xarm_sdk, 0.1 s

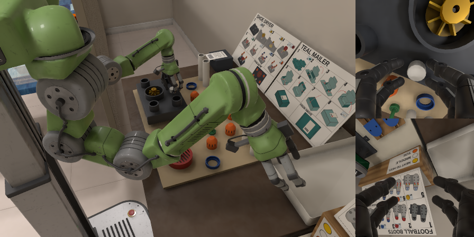R 448 -491 339, 44 -36 -82, 62 78 -1, 60, tips 18 -38 147, 18 38 147, -18 38 147, -18 -38 147. L 532 290 91, 4 -8 -100, -19 98 -8, 36, tips 18 26 147, 18 -26 147, -18 -25 147, -18 26 146. Base. Camera 64 -731 839, 33 69 -65, 88 -47 -6
right.set_servo_cartesian([447.6, -491.2, 338.9, -179.6, 34.6, 141.5])
right.set_gripper_position(404)
right.move_thumb(18.4, -38.1, 146.8)
right.move_index(18.4, 37.8, 146.5)
right.move_middle(-18.4, 37.8, 146.5)
right.move_ring(-18.4, -37.9, 146.5)
left.set_servo_cartesian([532.1, 289.5, 90.7, -175.3, 1.2, -168.8])
left.set_gripper_position(240)
left.move_thumb(18.1, 26.0, 146.6)
left.move_index(18.4, -25.6, 146.7)
left.move_middle(-18.4, -25.3, 146.6)
left.move_ring(-18.4, 26.2, 146.1)
base.move(0.0, 0.0, 0.0)

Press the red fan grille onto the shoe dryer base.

right.set_servo_cartesian([447.5, -491.4, 338.7, -179.7, 34.6, 141.5])
right.set_gripper_position(406)
right.move_thumb(18.4, -38.4, 146.9)
right.move_index(18.4, 38.2, 146.6)
right.move_middle(-18.4, 38.2, 146.5)
right.move_ring(-18.4, -38.2, 146.6)
left.set_servo_cartesian([532.0, 289.3, 90.6, -175.3, 1.2, -168.8])
left.set_gripper_position(233)
left.move_thumb(18.0, 25.4, 146.6)
left.move_index(18.4, -25.6, 147.0)
left.move_middle(-18.4, -25.2, 147.0)
left.move_ring(-18.4, 26.3, 146.0)
base.move(0.1, 0.0, 0.0)
